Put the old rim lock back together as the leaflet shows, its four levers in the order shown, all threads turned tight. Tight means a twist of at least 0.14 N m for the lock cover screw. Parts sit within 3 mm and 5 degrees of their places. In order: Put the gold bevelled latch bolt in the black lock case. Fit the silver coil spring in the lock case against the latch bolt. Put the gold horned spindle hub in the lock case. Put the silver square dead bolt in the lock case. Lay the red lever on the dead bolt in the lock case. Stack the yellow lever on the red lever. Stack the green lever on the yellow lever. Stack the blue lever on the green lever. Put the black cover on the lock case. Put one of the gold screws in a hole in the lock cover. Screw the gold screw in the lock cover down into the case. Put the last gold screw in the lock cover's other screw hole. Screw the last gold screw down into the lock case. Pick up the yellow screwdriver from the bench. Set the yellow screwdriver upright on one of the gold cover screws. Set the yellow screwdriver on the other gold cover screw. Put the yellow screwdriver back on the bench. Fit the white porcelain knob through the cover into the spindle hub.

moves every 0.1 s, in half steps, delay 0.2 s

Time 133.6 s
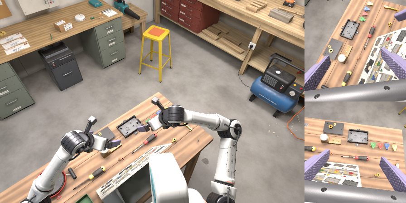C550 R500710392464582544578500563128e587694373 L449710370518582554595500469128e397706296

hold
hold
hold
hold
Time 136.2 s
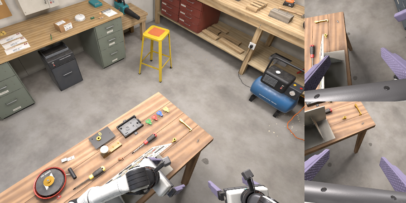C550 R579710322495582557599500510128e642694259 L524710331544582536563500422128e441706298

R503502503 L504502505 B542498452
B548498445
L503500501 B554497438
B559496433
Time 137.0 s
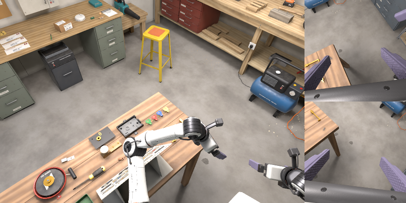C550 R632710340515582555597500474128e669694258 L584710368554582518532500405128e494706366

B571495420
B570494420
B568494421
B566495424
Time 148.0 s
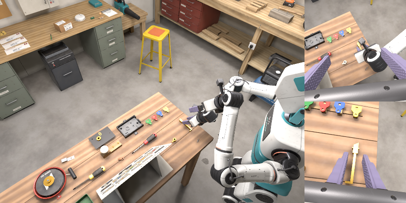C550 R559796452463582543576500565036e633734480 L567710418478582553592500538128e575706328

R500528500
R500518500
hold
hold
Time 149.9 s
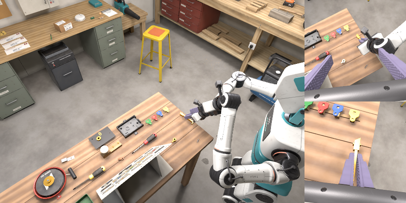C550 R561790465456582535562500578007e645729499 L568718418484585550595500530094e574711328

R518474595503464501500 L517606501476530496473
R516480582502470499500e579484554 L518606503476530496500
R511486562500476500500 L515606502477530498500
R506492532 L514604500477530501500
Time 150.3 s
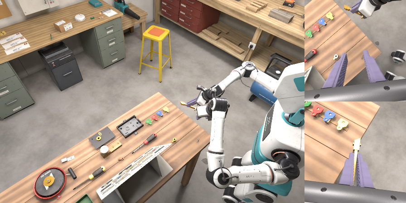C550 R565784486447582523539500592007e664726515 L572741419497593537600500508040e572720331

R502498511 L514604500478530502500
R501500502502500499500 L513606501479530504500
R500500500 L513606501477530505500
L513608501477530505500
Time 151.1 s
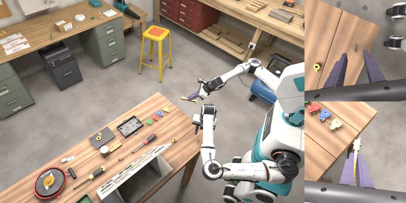C550 R566783492446582518532500595007e668726517 L578790420501600502592500462040e572736344

hold
L500500500
hold
L500502500
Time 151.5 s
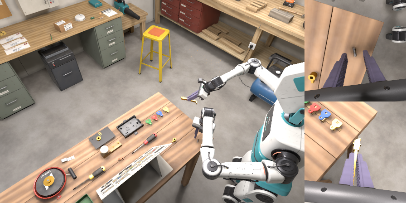C550 R566783492446582518532500595007e668726517 L578796420500600500591500459040e573738346

L498512501501502497500
L497524499501504497500
L497530499
L497532499500502500500
L500530500
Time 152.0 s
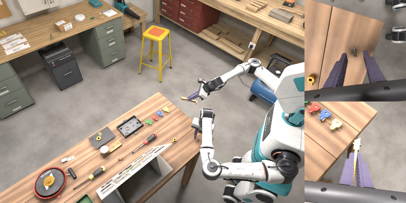C550 R566783492446582518532500595007e668726517 L578799420501600500590499457040e573740345

L500526500
L500516500
hold
hold
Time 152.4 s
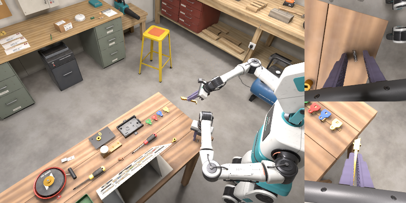C550 R566783492446582518532500595007e668726517 L578805420501600500590499456040e573743345

L500500500500500500460
hold
hold
hold
hold
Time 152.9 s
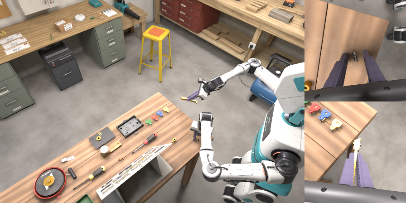C550 R566783492446582518532500595007e668726517 L578805420501600500590499457009e573743345

hold
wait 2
R510482505500492500500 L497474502502498499500
R523464509500486500500 L490446504506492498500
R534444516498480501500 L477426508516476495500
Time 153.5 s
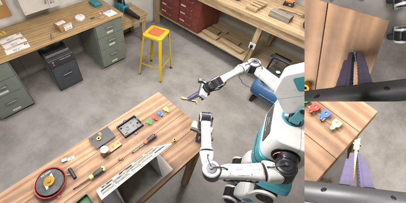C550 R566783492446582518531500595007e670725517 L578805420501600500590499457009e573742345

R541432519498474501500 L460418511523462492500
R543426520500472500500 L446414515531454492500
R543426520500472500500 L440414517535450495500
R537440517500476500500 L437418516536448496500
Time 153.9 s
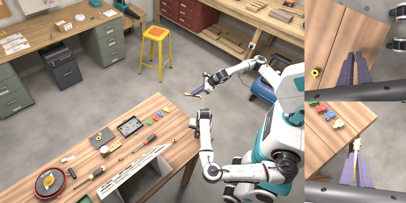C550 R574770496443582508515500599007e683721522 L571788422504599514597500476009e572737337

R527456513500484500500 L435420517536448501500
R514476508500492500500 L432422517535448506500
L435426513533450507500
L445438511527460509500
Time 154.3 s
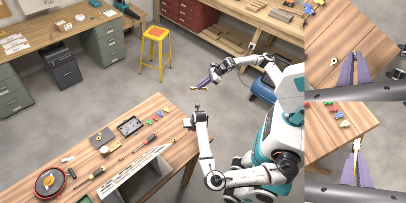C550 R581758499442581499499500600007e690719524 L557770426494591540599500515009e573734328

L459454507520470509500
L479476504510484505500
L494494502
hold
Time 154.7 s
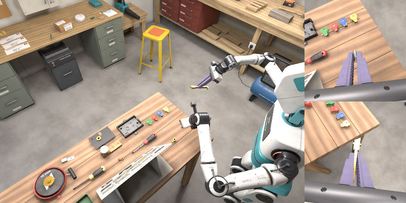C550 R582758499442582499499500600007e690719524 L547758428476582552591500542009e573733324

hold
hold
hold
L500502500
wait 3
B498500496
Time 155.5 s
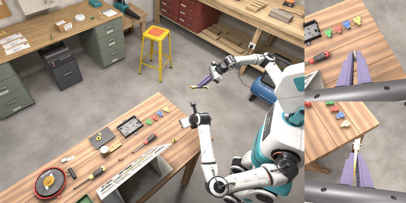C550 R582758499442582499499500600007e690719524 L546758428476582552591500542009e573733324

B492500486
L502500499500498500500 B484500471
R506496501500500500500 L506498501 B475501456
R507496503 B468502444
B464502435
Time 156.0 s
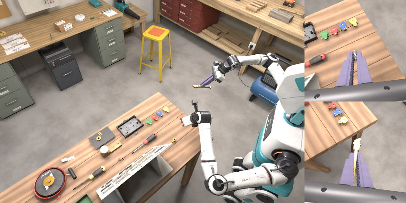C550 R596758505443582504507500600007e707719520 L556759436480582554594500535009e574733331

L500498500 B461502430
R501500499 B460503429
B462503431
B466502437
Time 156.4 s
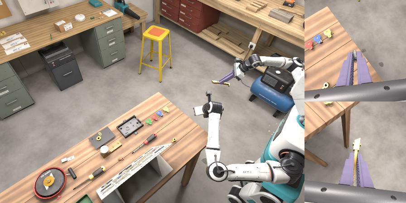C550 R632758512444582514525500597007e748719504 L579759452490582556598500518009e579733347

L500502500500502500500 B471501447
L499502502 B477501459
R497500501 L498500499 B485501473
R496502500 L497500498 B494500488
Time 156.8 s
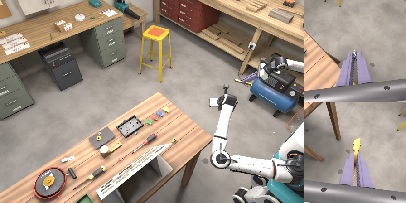C550 R667758512447582524542500591007e778719485 L605758462500582557600500499009e585733359

R493502500 L494502499 B505500493
B516500485
R500502504 B527499471
L502502505 B537498458
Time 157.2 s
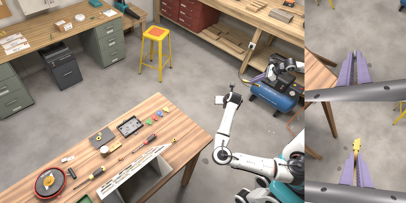C550 R674758512449582526546500589007e781719484 L609758466503582557600500495009e584733364

B546498448
R501502503 B554497439
B560496433
R502500501 L503500503 B563496429
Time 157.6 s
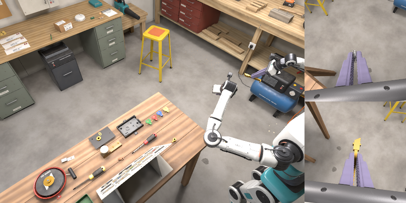C550 R685758532453582533557500582007e789719489 L615758494511582556598500481009e575733401

B565496427
B564496427
B562496431
B557496436
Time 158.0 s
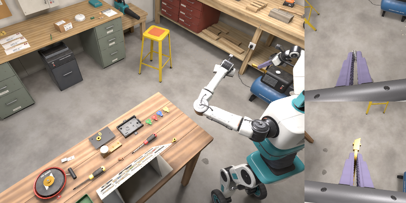C550 R709758558461582542574500567007e800719494 L632758537523582552592500461009e573733456

B550497443
B542498452
L498498496 B532499464
R498498498 B522499476
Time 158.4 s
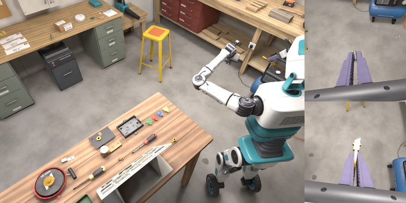C550 R735758579470582549586500551007e810719497 L656759574533582547582500443009e580733499

L498498496 B510500488
R498498498 L498498496 B503500498
B504500505
R498498500 B509500508
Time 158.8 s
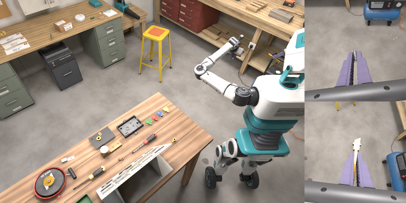C550 R742758583473582550588500547007e813719497 L662759581535582545579500439009e583733510

B515500511
B520500514
B524501518
B528501521
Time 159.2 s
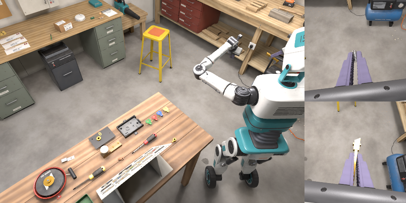C550 R737758590471582550587500550007e811719507 L657758585533582547581500442009e580733511

R498500500 L498500500500498500500 B532501524
L498500500 B536501527
B540501531
R498500502 B544501534
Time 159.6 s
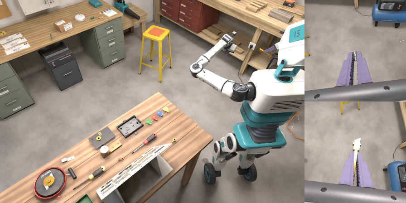C550 R726758604468582548583500555007e804719529 L647758594530582549585500447009e574733517

B547501536
B550502539
B554502542
B557502544
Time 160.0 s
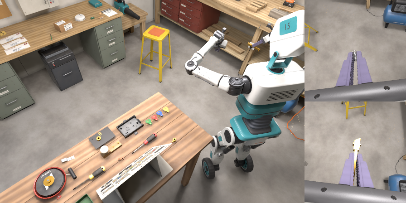C550 R704758629463582544576500565007e792719562 L627758610524582552591500458009e565733524

L498502502 B560503546
B563503548
B565503550
R498500499 B567503552
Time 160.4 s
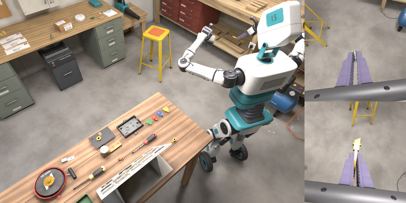C550 R675758655457582538566500575007e771719601 L601758626516582555596500471009e551733531

B569504553
B571504554
L498500499 B572504556
B573503557
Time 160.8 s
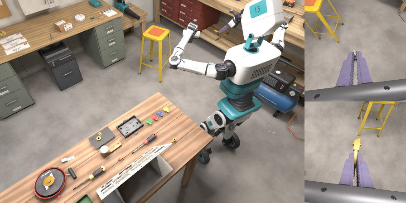C550 R637758680451582530553500585007e741719642 L568758639507582557599500487009e535733537

B574503557
B574504557
B574505557
B575504558
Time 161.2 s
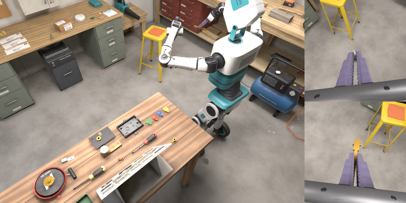C550 R598758697447582523540500592007e701719679 L537758646498582557600500502009e517733541

B575504558
B574504557
B572504556
B571503555
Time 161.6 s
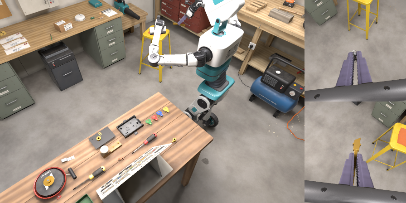C550 R544758710444582512521500598007e655719710 L494758648487582556598500522009e498733541

B570503554
B569503553
B567503552
B565503550
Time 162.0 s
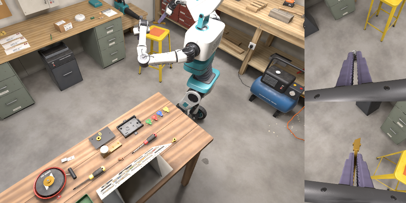C550 R503758713443582503506500600007e607719731 L463758644479582553593500536009e480733539

B562503548
B560503546
B557502543
B553502541
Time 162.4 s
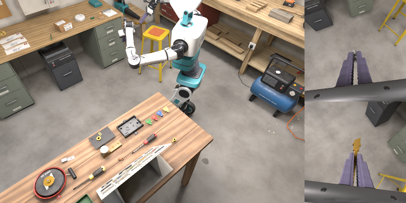C550 R461758709443582495491500600007e562719743 L432758635472582550587500550009e465733534

B550502539
B547502536
L500500500 B543501533
B539501530
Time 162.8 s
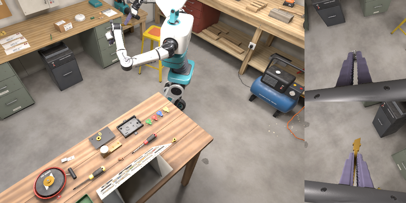C550 R424758701444582487478500597007e525719747 L405758623465582545579500561009e453733528

R503498501 B535501527
B531501524
B527500521
B523500518
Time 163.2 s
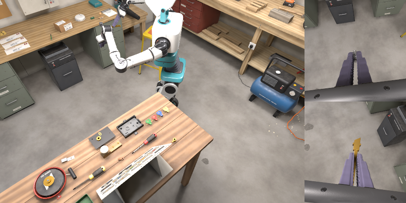C550 R404758694445582483470500596007e498719748 L391758615462582542574500567009e445733523

R502498501 L503498503 B518500514
B513500510
B509500507
L500500500
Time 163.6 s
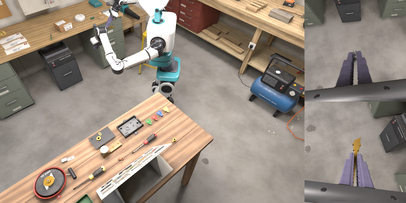C550 R390758688446582480465500594007e484719748 L381758609460582540571500571009e441733521

B503500503
B507500507
B513500515
B519500523
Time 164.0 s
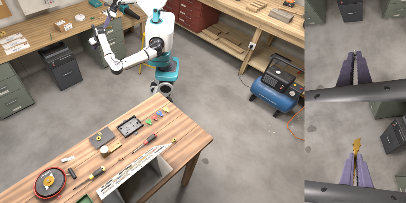C550 R388758687446582479464500593007e480719747 L380758608459582540570500572009e440733520

L497502496 B526501530
R498500498 B532501536
B537502543
R498502498 L500502500 B543502549
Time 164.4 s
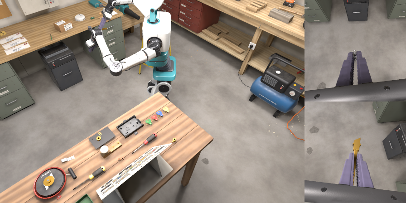C550 R374758677448582475457500590007e459719743 L372758597456582537564500577009e439733514

B548502555
B552503561
R500500498500498500500 L498500498 B556504566
L500500496 B560504570
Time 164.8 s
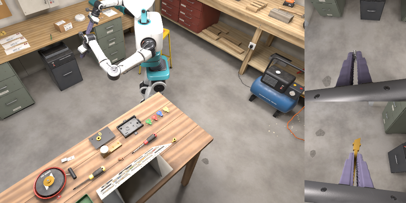C550 R347758653453582468444500583007e418719731 L358758574451582529552500586009e437733501

B563504574
B565504577
B568505579
R501498498 B570506581
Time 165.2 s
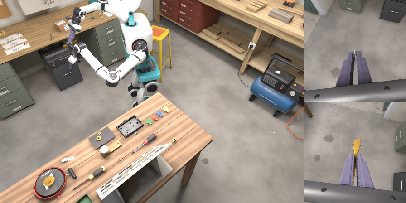C550 R314758608463582457425500566007e369719704 L344758534445582516529500596009e438733484

B571506583
B571505584
B571505583
B570505582
